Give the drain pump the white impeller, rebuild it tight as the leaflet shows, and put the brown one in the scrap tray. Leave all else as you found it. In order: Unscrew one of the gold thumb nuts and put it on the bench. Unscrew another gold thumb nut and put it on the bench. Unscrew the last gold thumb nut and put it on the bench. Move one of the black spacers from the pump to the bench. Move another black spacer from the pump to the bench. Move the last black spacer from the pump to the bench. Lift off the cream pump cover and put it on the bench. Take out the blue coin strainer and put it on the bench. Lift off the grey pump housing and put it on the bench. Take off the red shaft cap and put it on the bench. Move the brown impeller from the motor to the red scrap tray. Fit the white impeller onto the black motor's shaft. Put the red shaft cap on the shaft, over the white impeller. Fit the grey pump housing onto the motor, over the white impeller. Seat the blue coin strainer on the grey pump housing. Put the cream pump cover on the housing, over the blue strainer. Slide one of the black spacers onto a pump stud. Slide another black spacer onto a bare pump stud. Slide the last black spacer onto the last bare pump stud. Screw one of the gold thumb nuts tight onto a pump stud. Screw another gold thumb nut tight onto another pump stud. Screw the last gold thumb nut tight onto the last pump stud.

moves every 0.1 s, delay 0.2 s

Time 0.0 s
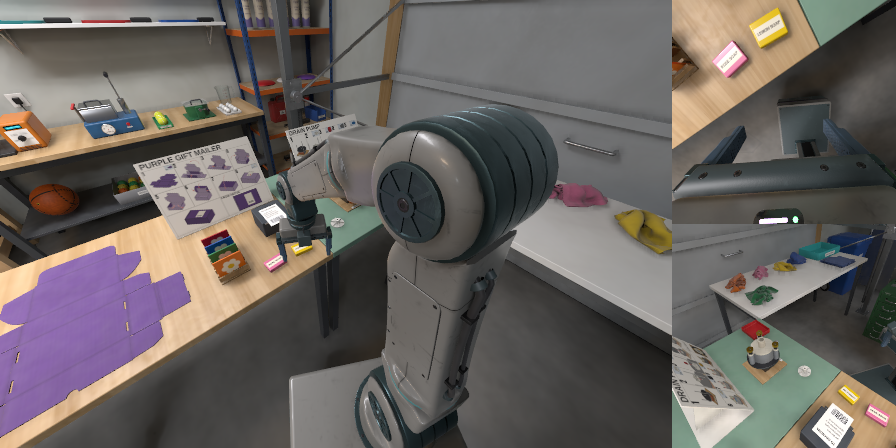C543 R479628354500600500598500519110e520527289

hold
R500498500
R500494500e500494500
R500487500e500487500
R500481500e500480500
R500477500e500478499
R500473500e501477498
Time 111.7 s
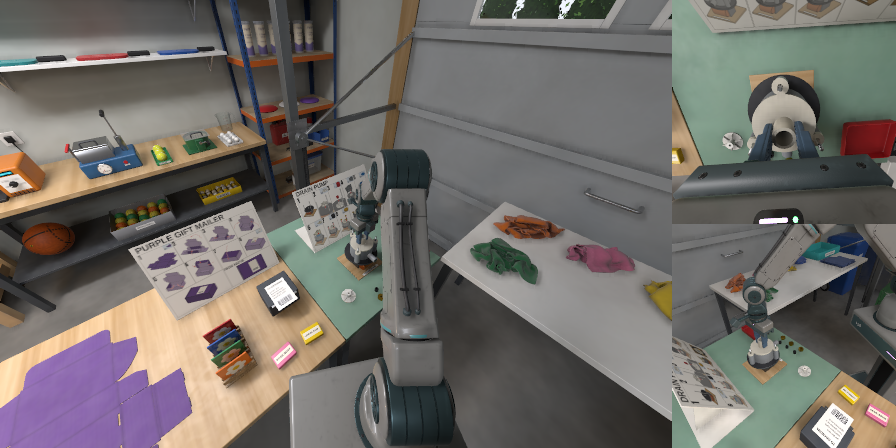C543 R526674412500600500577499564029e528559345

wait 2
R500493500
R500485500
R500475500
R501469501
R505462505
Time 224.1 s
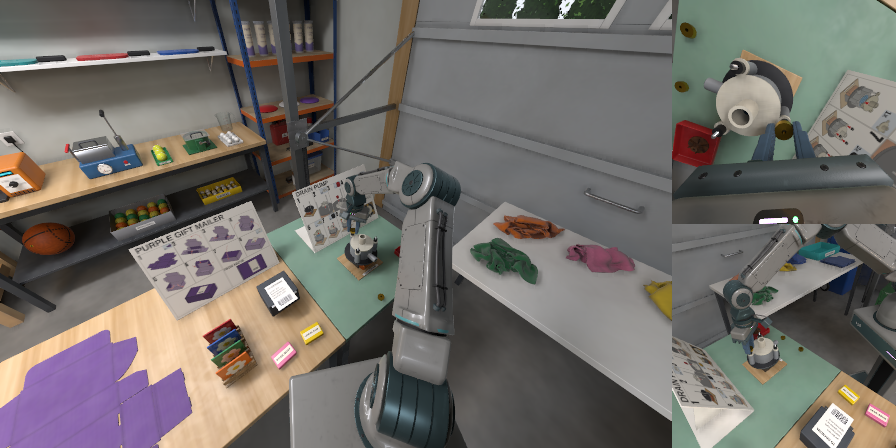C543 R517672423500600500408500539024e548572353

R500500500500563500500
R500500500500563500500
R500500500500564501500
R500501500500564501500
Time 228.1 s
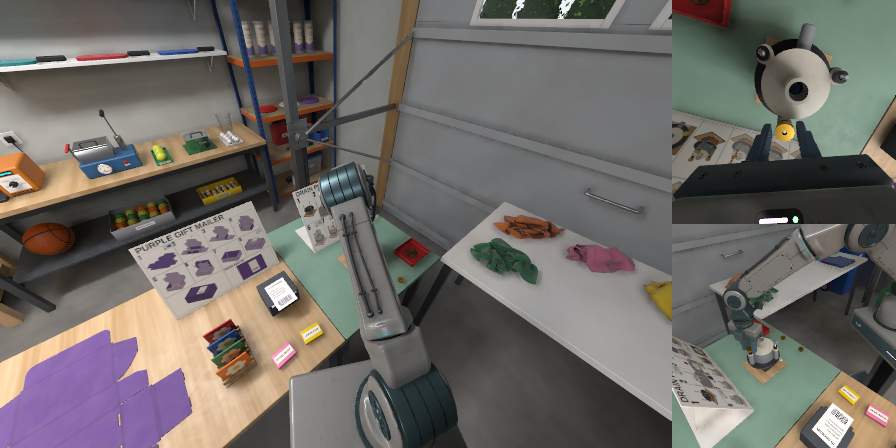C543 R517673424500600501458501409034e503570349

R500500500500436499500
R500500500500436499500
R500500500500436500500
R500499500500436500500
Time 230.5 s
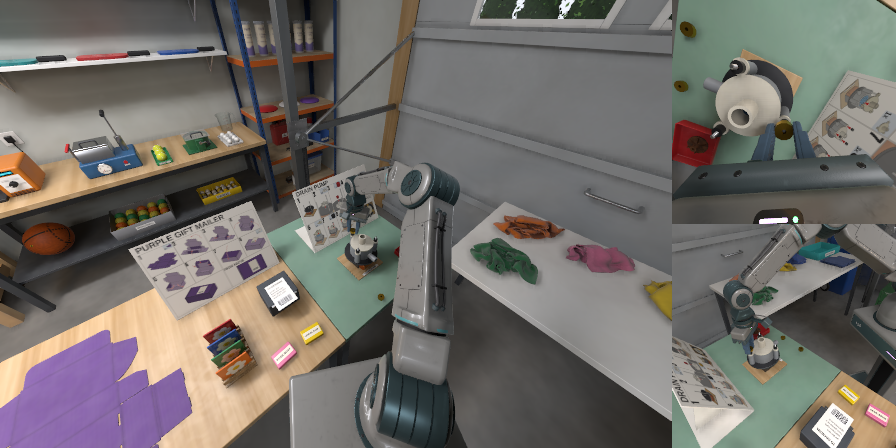C543 R518673423500600500407500536024e547572353

R500500500500520500500
R500500500500544500500
R500500500500560500500
R500501500500564500500
R500501500500564500500
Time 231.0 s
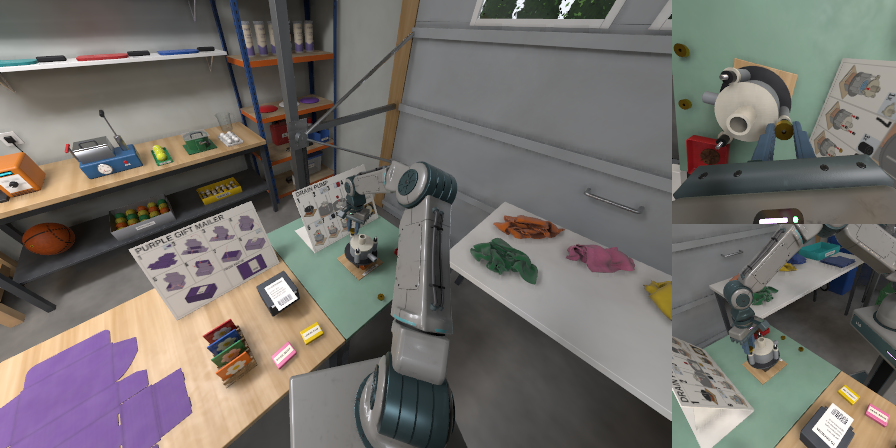C543 R517673424500600500421500561024e545571352

R500501500500564500500
R500501500500564500500
R500501500500563500500
R500501500500563501500
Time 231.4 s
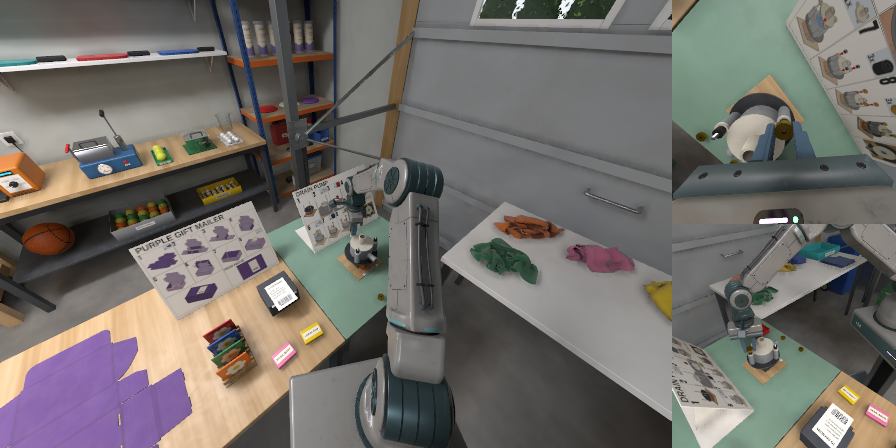C543 R518672424500600501498499600024e537568352

R500501500500564501500
R500501500500564501500
R500501501499564500500
R500501501499564500500
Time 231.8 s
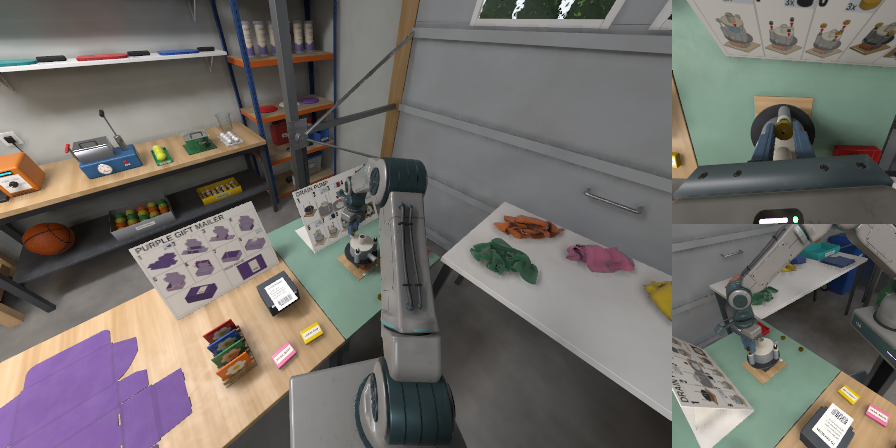C543 R518672423500600501577499564024e528566351

R500501501500564501500
R500502501500563500500
R500502501500563500500
R501502500500564500500
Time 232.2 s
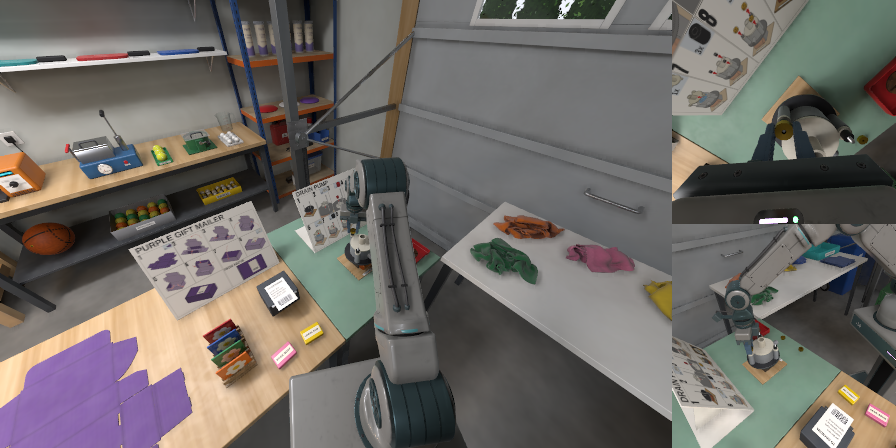C543 R517672423500600500598500479024e520566350

R501502500500564500500
R501502500500564500500
R501502500500564500500
R501502500500564500500
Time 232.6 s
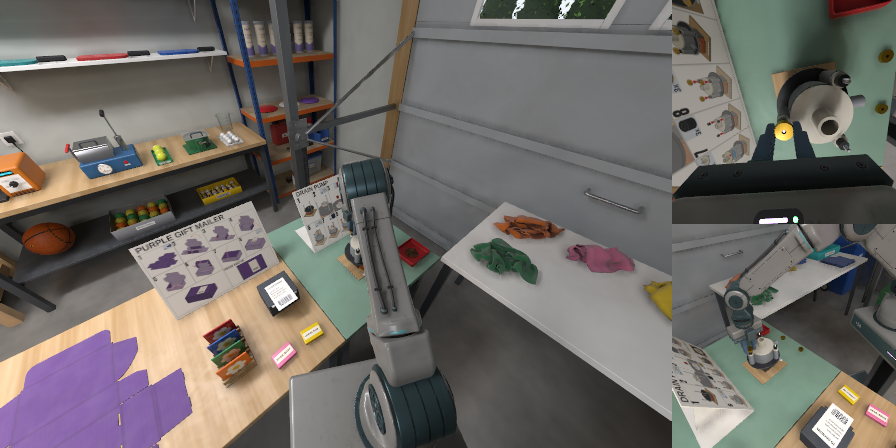C543 R517672423500600500545500411024e512567350

R501502500500564500500
R501502500500564500500
R501502500500562500500
R501502500500543500500
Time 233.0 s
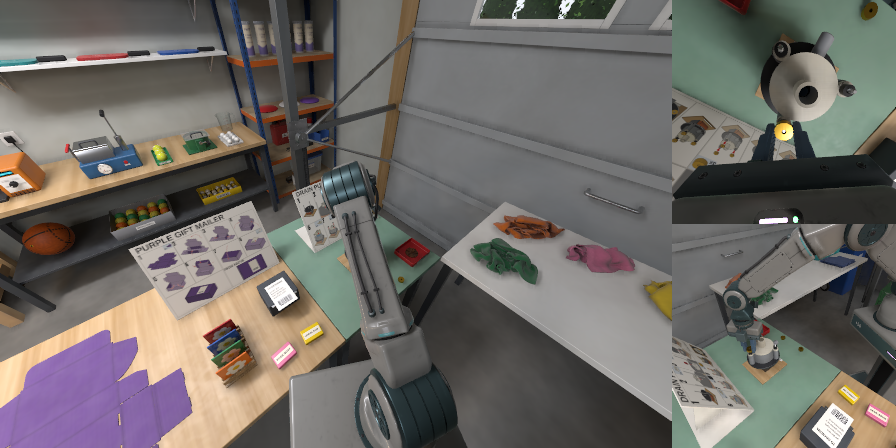C543 R517672424500600500459500409024e504569349

R501502500500520500500
hold
hold
R501502500500499500510
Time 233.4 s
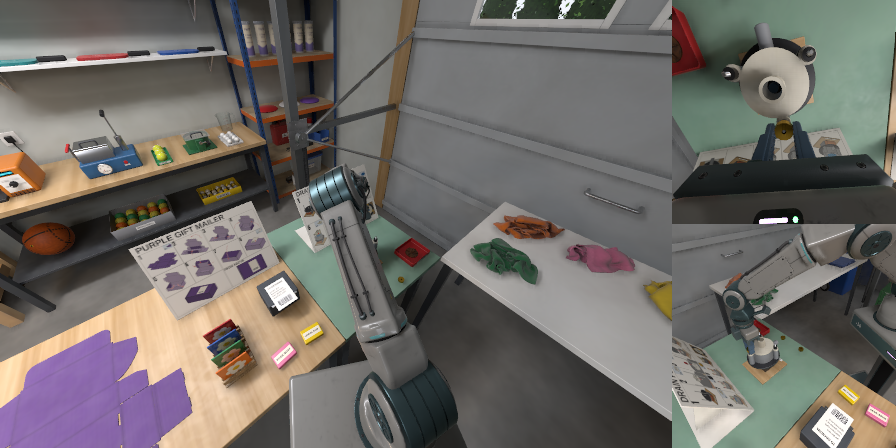C543 R517672424500600501414500450024e499572349

hold
hold
hold
R500500499500498500500
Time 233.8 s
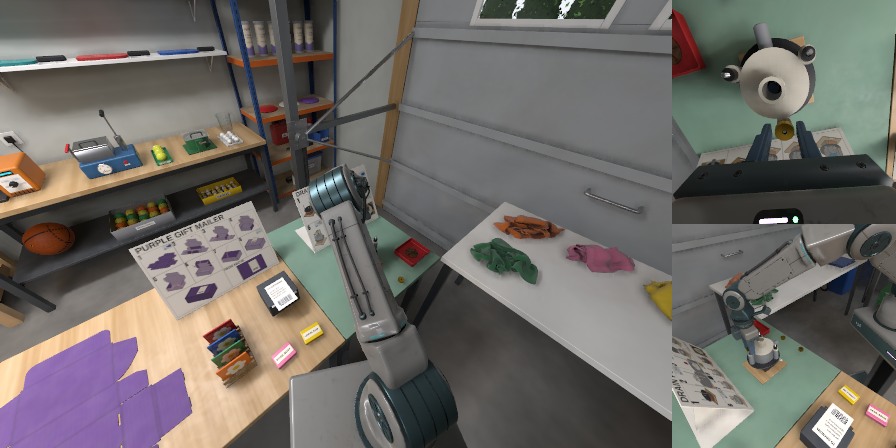C543 R517673424500600501414500450034e498572349

R500500500500480500500
R500500500500456500500
R500499500500440500500
R500499500500436500500
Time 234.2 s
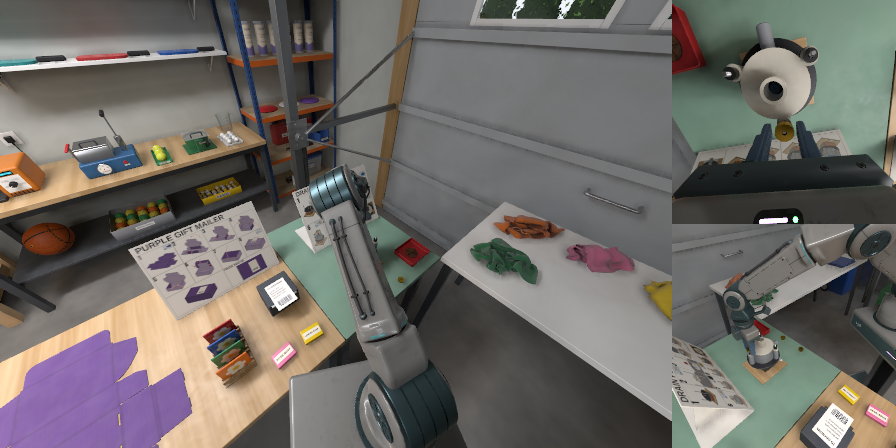C543 R517673423500600500419500442034e499572349

R500500500500436500500
R500500500500437500500
R500499500500437500500
R500500500500436500500
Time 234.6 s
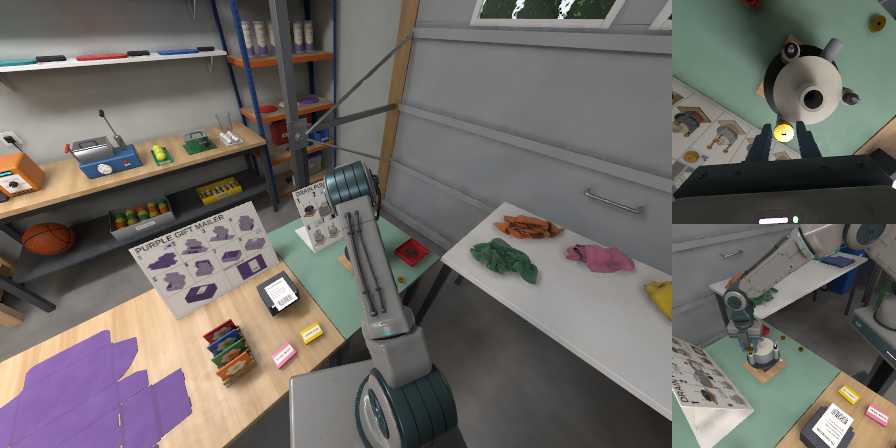C543 R518673423500600500491500400034e507569349

R500500500500436500500
R500500500500436500500
R500499500500436500500
R500499500500437500500
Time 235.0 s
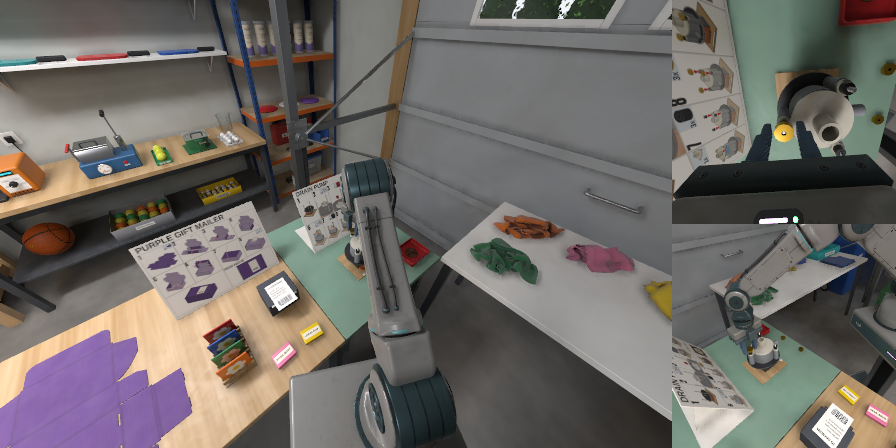C543 R518673423500600500572500431034e515567350

R500500500500437500500
R500500500500436500500
R500500500501436500500
R500500500501436500500
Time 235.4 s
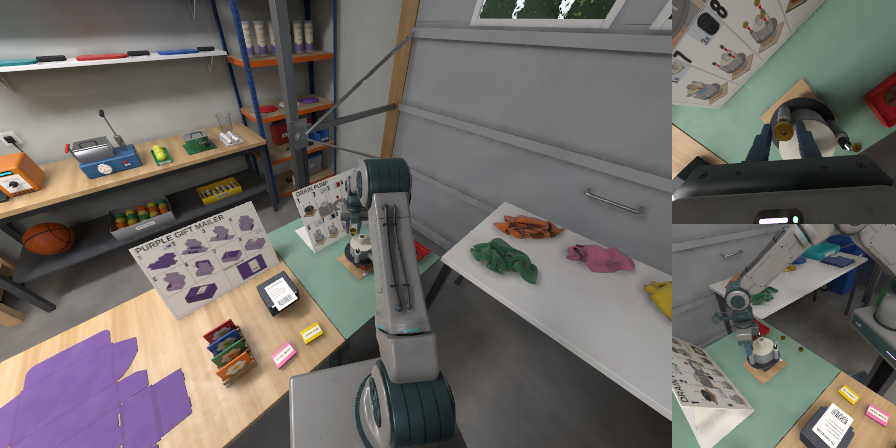C543 R517673424500600500599500513034e523566351

R500500499500437499500
R500500500500437499500
R500500500500436500500
R500499500500436500500
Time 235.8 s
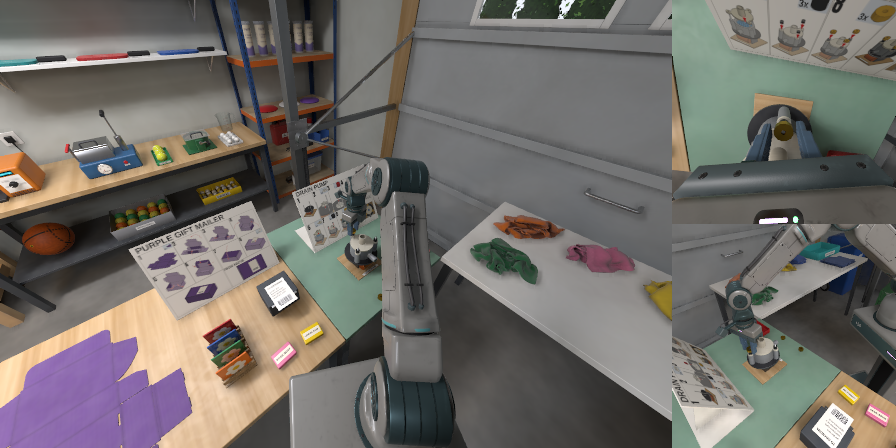C543 R517673423500600501552499586034e531567351

R500500500500436500500
R500500500501437500500
R500500500501437500500
R500499500501438500500
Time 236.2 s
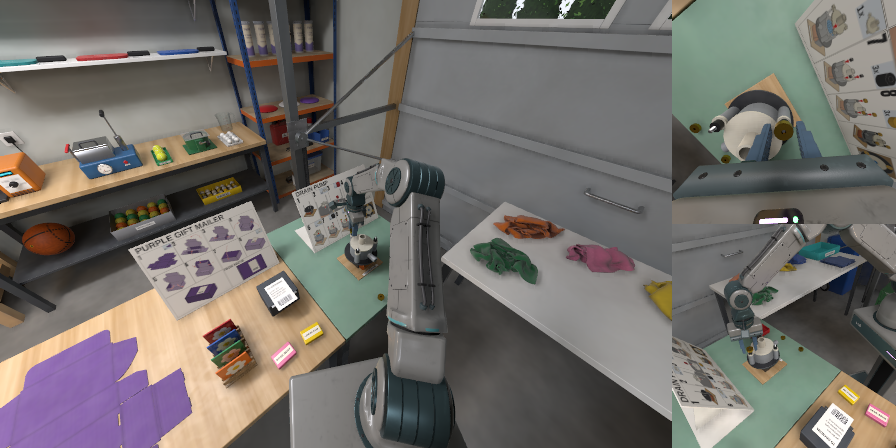C543 R517673424501600500465500594034e540569352

R500500500500456500500
R500500500500480500466
hold
R500500499
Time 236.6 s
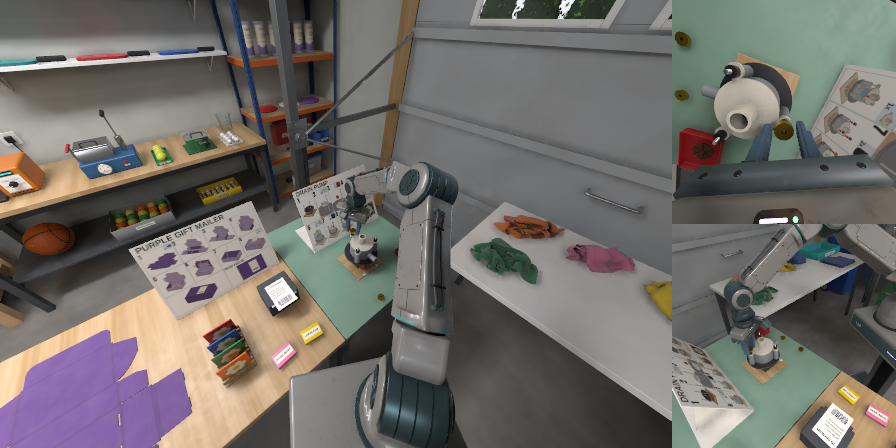C543 R517673424500600501408500540034e547572352

hold
R500500499500502500500
R500500499500520500500
R500500499500544500500
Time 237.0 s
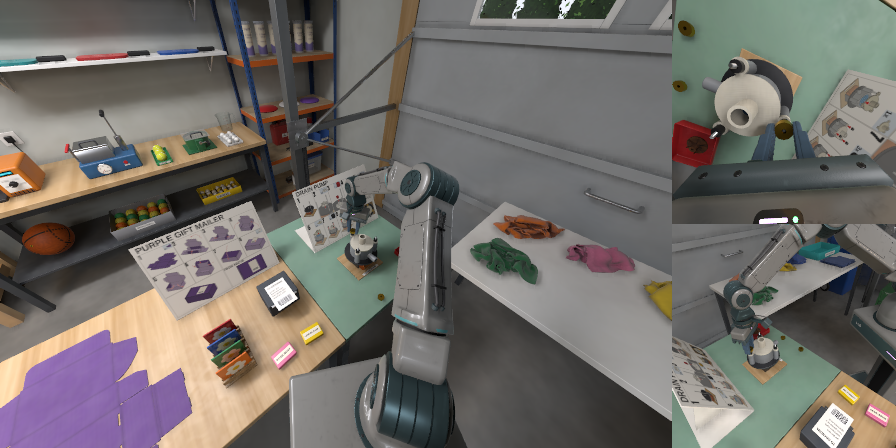C543 R518673424500600501407500537024e547572352

R500500499499560500500
R500501499499564500500
R499501499500564501500
R499501500500564500500
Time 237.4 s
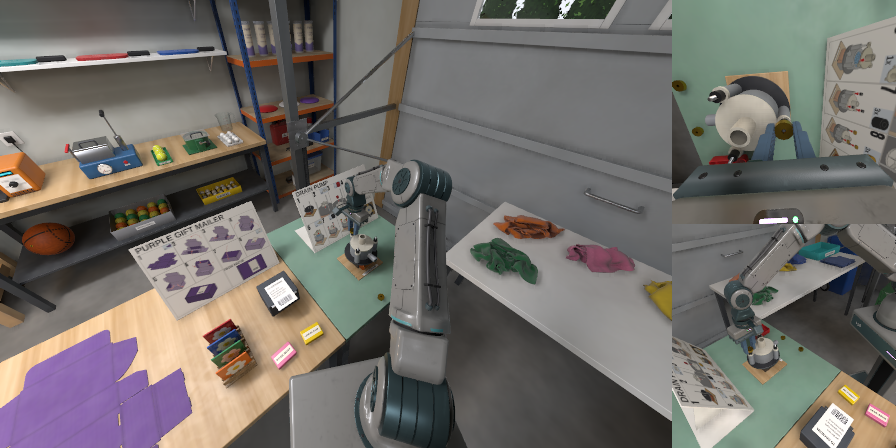C543 R518673424500600501445500583024e542570352

R499501500499564501500
R499501500500564501500
R499501501500564500500
R499501501500564500500
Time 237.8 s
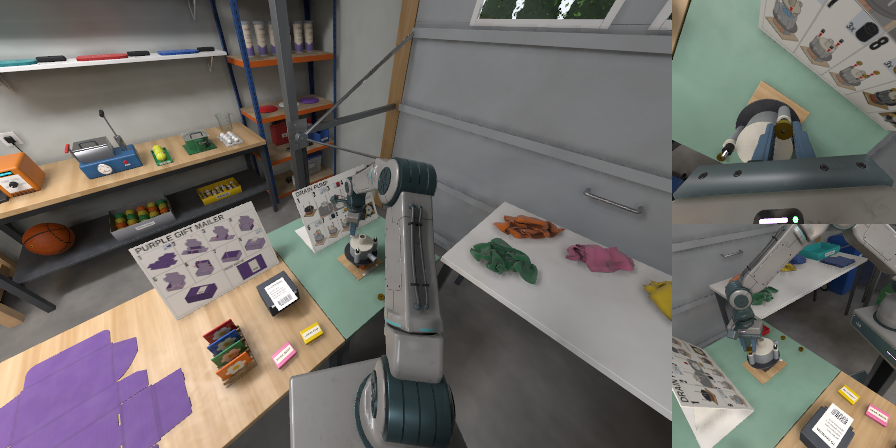C543 R518673424500600501531499595024e534567352

R500501501500564500500
R500501501500564501500
R500501501500564501500
R500501501500564501500
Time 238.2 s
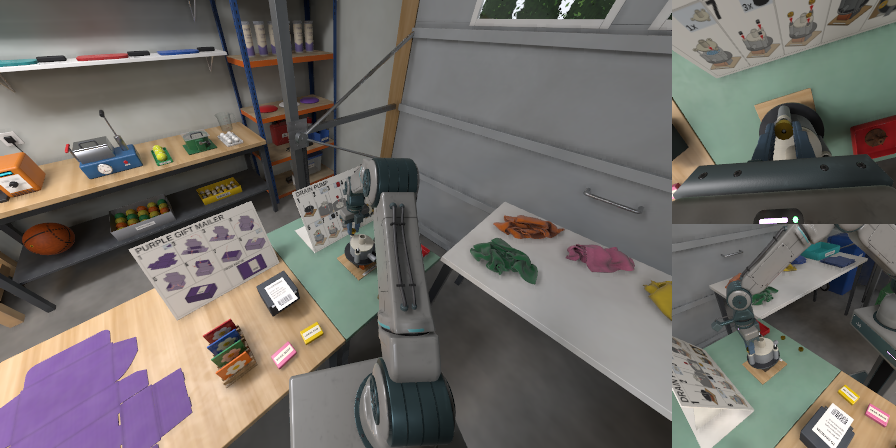C543 R518673423501600501594499535024e526566351

R500502501500563501500e484502500
R500502501500563501500
R501502501500564501500
R501502501500564500500
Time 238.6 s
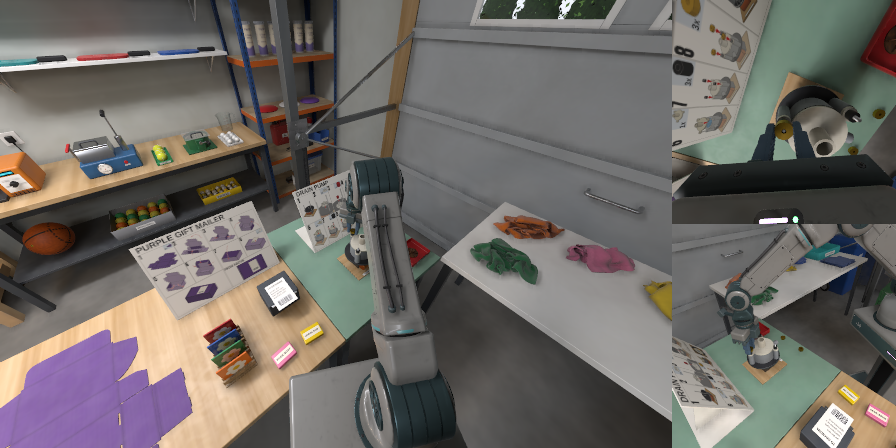C543 R517673423501600501586500449024e518566350

R501502501500564500500
R501502501500564500500
R501502500500564500500
R502502500500564500500
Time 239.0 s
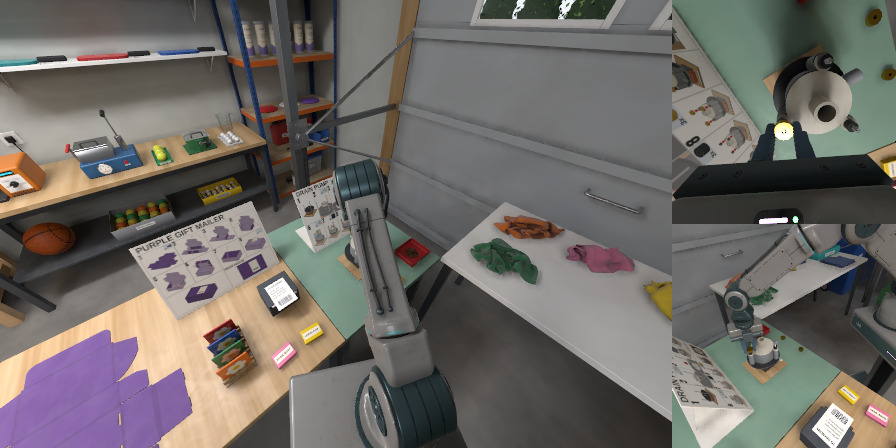C543 R517673424500600500514500401024e510568350

R502502500500564500500
R502502500500562500500
R502502499500544500500
R501502499500520500500
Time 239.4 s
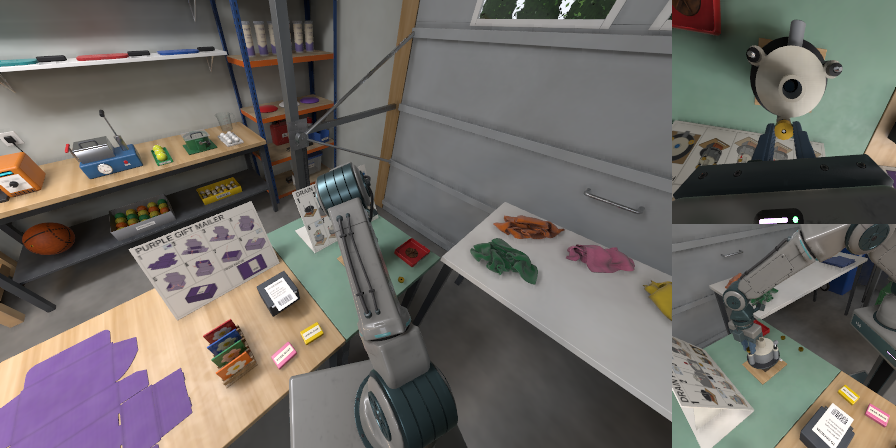C543 R517673424500600501431500427024e502570349

hold
hold
R501502499500500500510
hold
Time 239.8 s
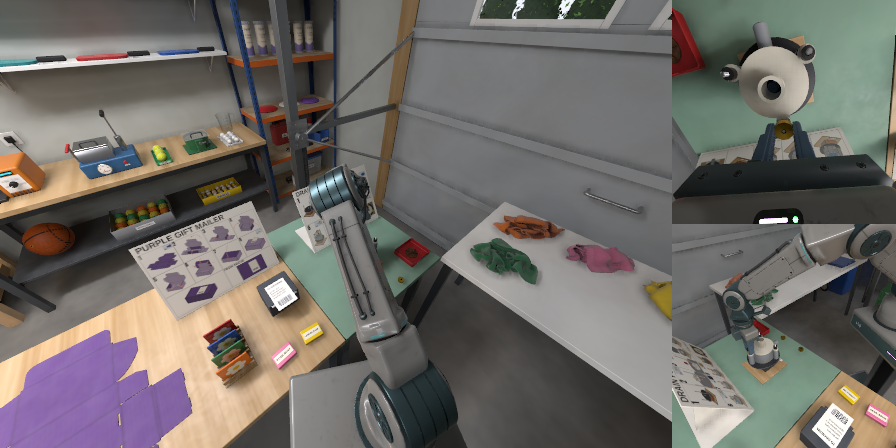C543 R517673424500600501414500450024e499572349

hold
R501500500
R501500500500498500500
R501500500500480500500
R500500500500457499500
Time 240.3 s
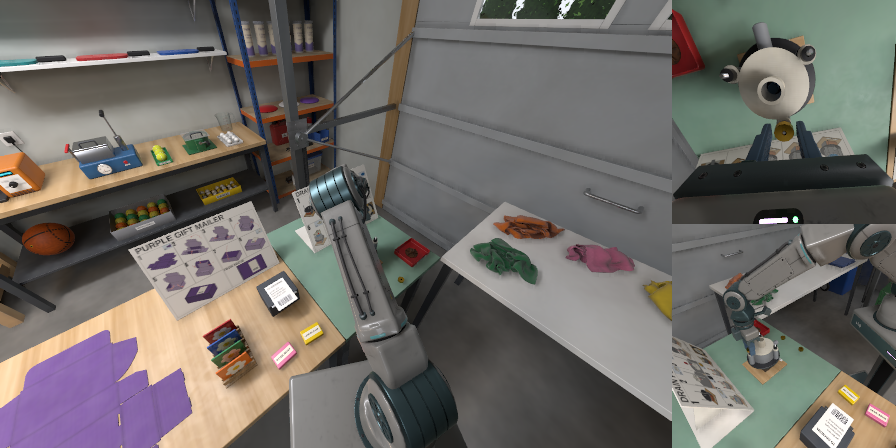C543 R517673424500600501413500450034e499572349

R500500500500442499500
R500499500500438500500
R500499500500438500500
R500500500500438500500
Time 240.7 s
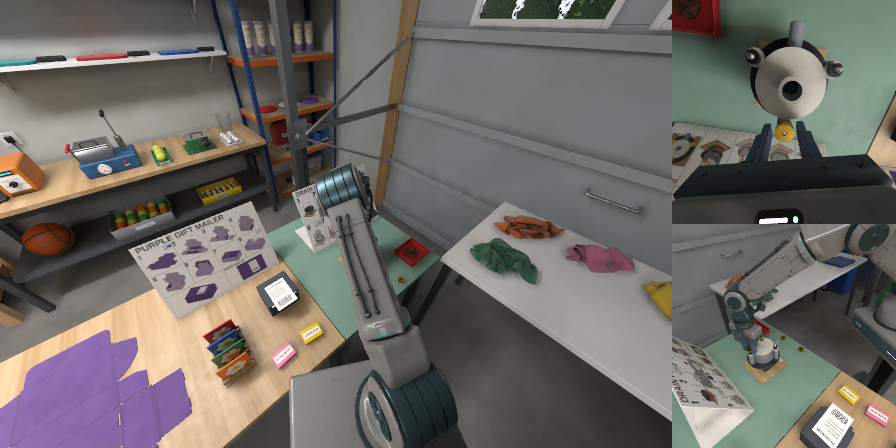C543 R518673423501600501448501415034e503570349

R499500500500438500500
R500500500500438500500
R500499500500438500500
R500499500500438499500
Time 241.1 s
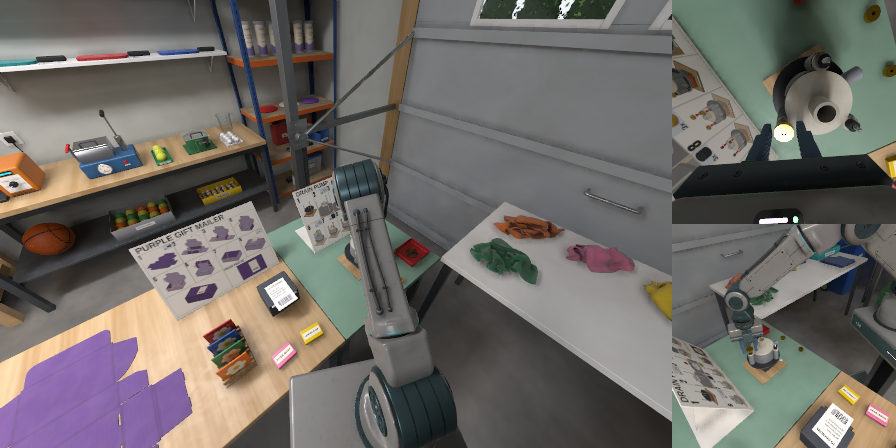C543 R517673424500600501532501405034e511567350

R500500500500438499500
R500500500500438500500
R501500500500438500500
R501500500500438500500
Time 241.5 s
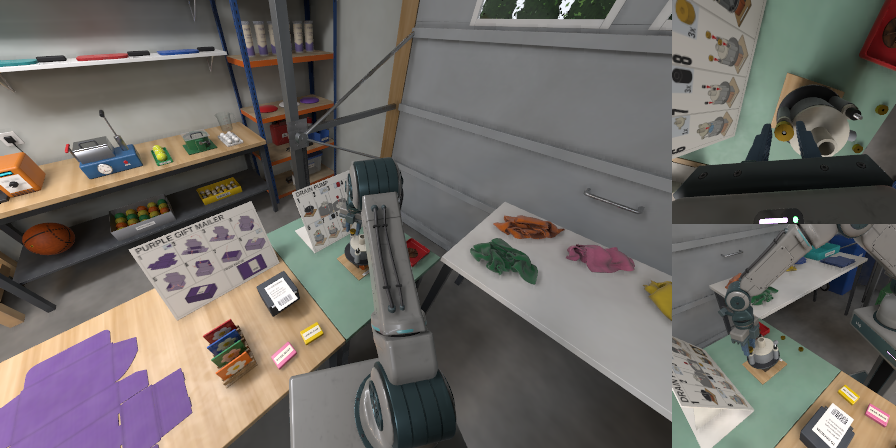C543 R517673424501600501593500463034e519566350

R500500500500438499500
R499500500500438499500
R499500500500438500500
R500500500500440500500
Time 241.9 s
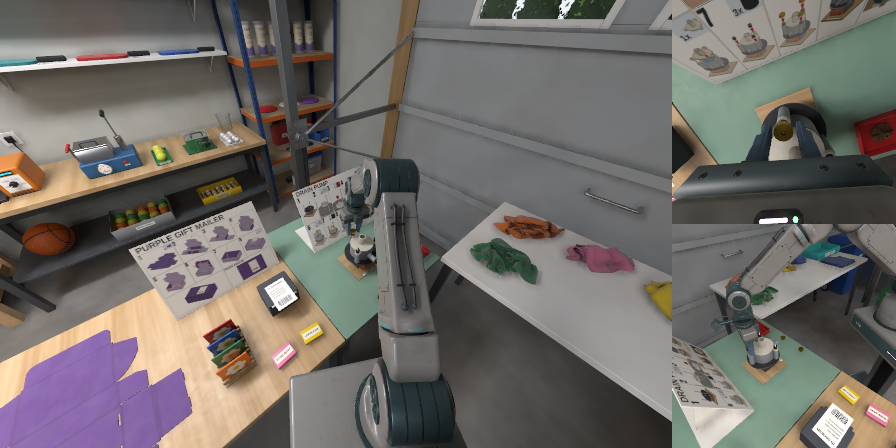C543 R518673424500600501588499548034e527566351

R501499500500458500500
R500499500500481500466
hold
hold
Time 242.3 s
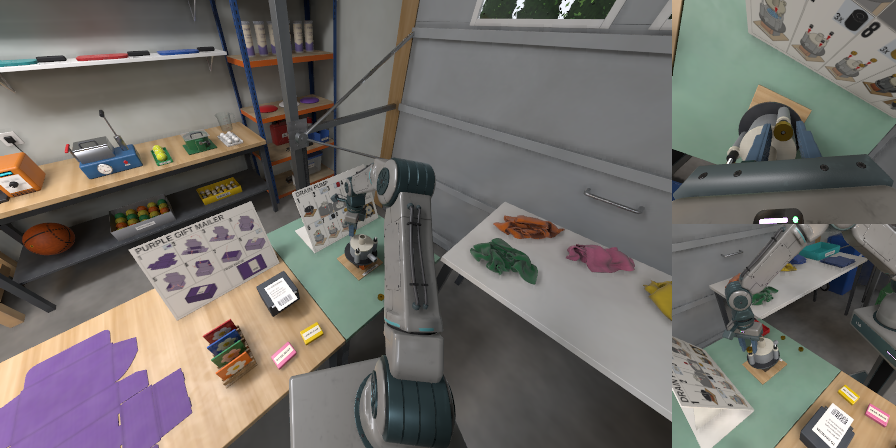C543 R517673424500600501529499596034e534567352

R500500501501500500500
R500500501501501500500
R500500501500519500500
R500501501500542500500
R500501501500557500500
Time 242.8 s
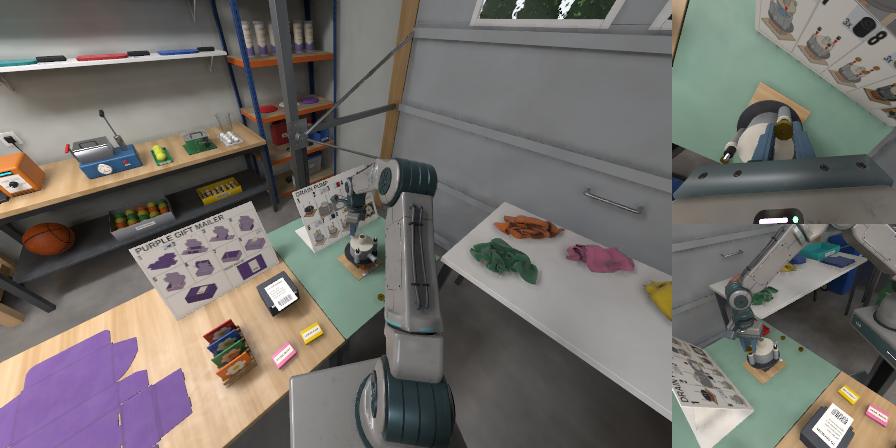C543 R518673423500600500525500597024e535567352

R500501501500561500500
R500501501500561500500
R500501501500561500500
R500501501500561500500
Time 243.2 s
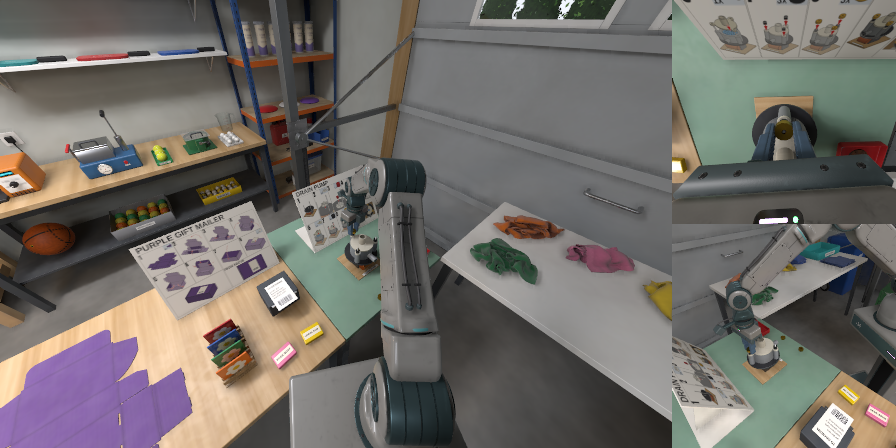C543 R518673424500600501580499560024e528566351

R500501501500561500500
R500501501500562501500
R500501501500561501500
R501501501500553500500
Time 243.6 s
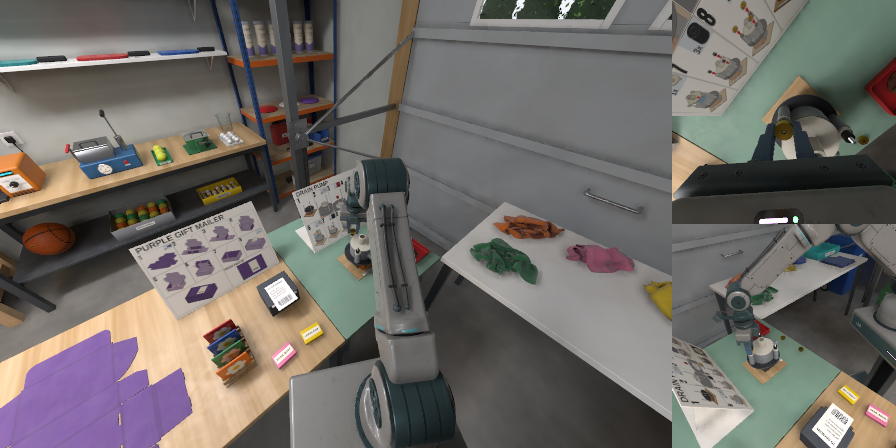C543 R517673423501600501598500480024e520566350

R501501501500542500500
R501501501500535500500
R501501501500533500500
R501501501500534500500
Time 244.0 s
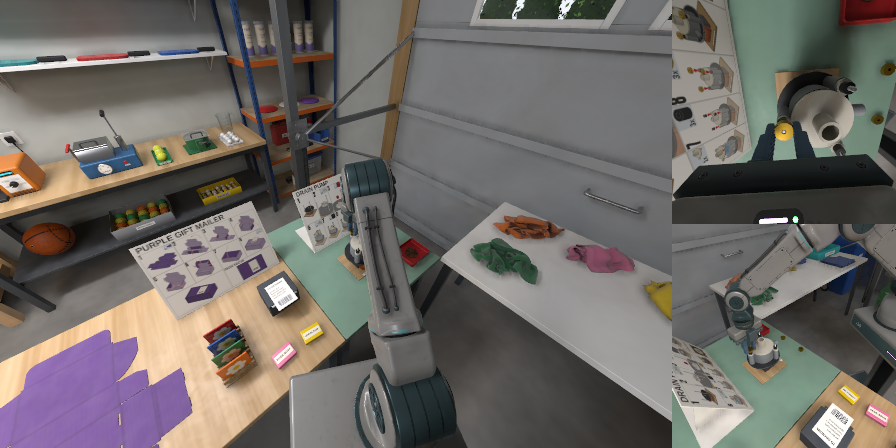C543 R517673423500600500560500420024e514567350

R501501501500534500500
R501501500500534500500
R501501500500533500500
R501501500500527500500
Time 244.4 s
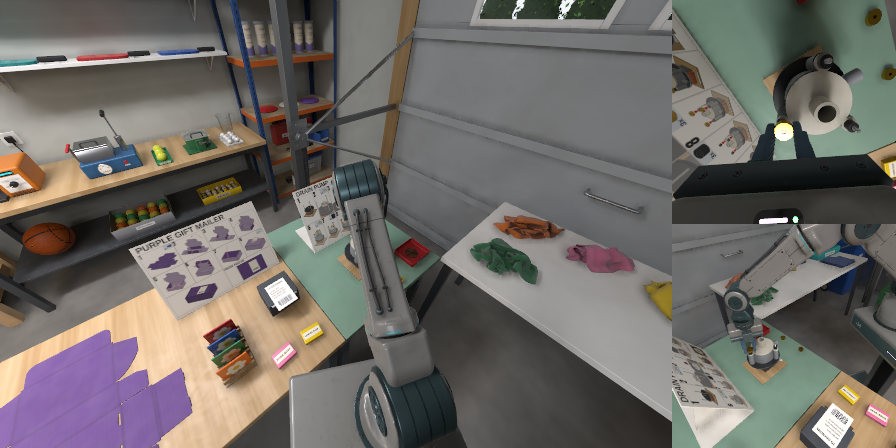C543 R517673424500600500519500402024e509568350

R501501500500519500500
R500500500500499500500
hold
hold
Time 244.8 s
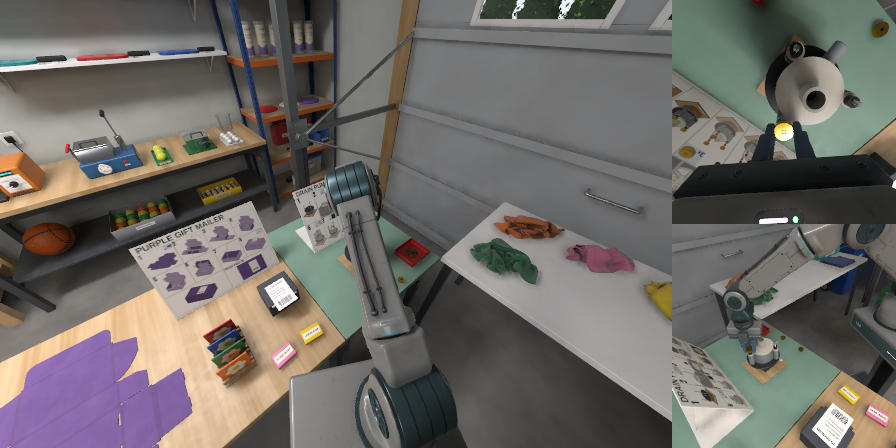C543 R517673424500600500484500401024e506569349

hold
hold
R500500500500499500518
hold
hold
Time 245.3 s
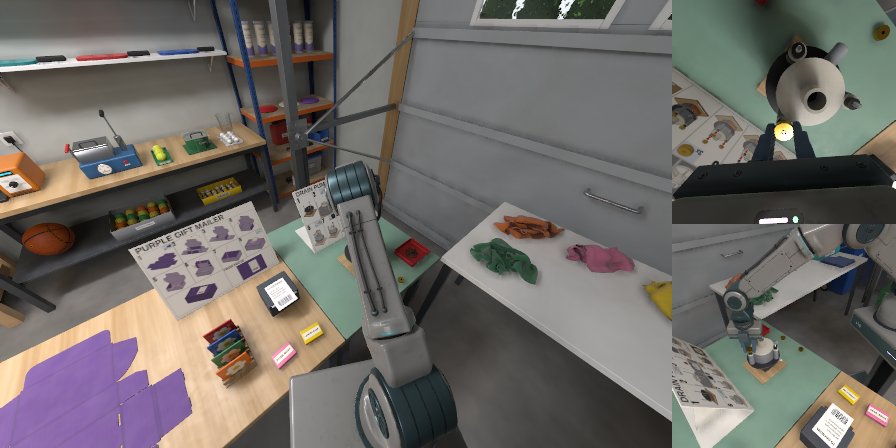C543 R517673423500600500489500401024e507569349

hold
hold
R500494500
R501487500
R504479492500490500500
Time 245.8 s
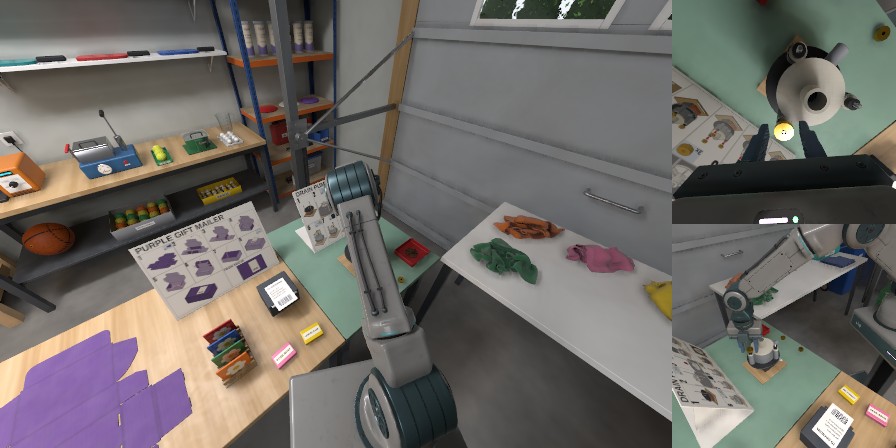C543 R517673423500600500489500401042e507569349

R509475480501476499500
R516478466501463499500
R521487454500456500500
R524498449499454500500
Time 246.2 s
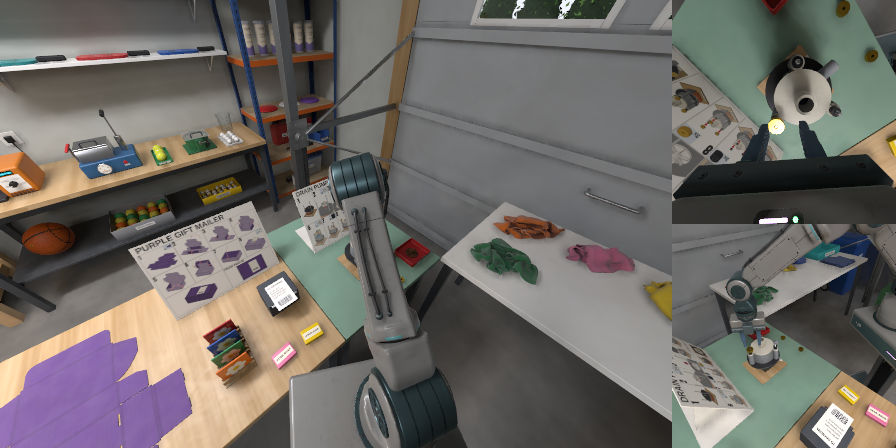C543 R519665418501600501511501401042e508562345

R524505447499453500500
R524512447499453499500
R524517448499453499500
R523523451499453499500
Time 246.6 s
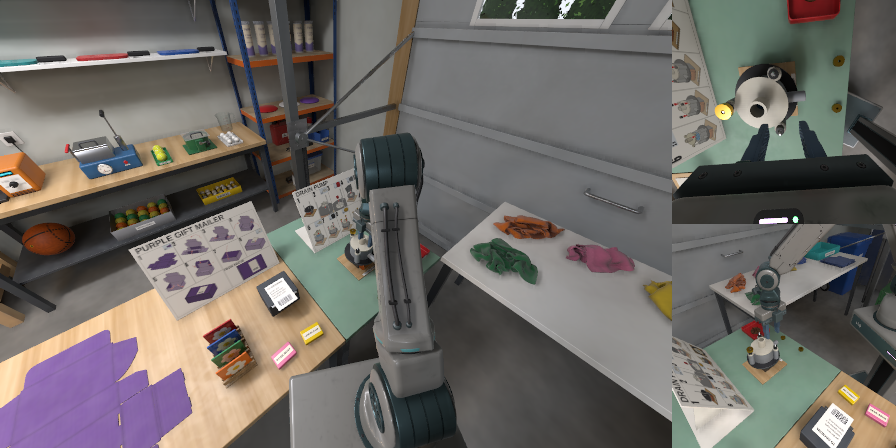C543 R529664398500600501569501427042e519548334

R521528454500453500500
R519535457500453500500
R517540462499453500500
R513546470499453499500
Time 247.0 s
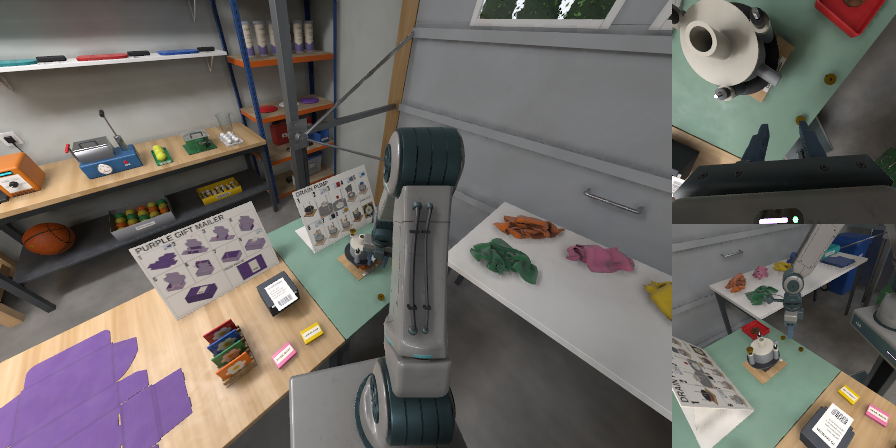C543 R538675378500600501599500485042e530543329

R510549478500455499500
R506543486500463500500
R503531493500474500500
R501517499500486500500
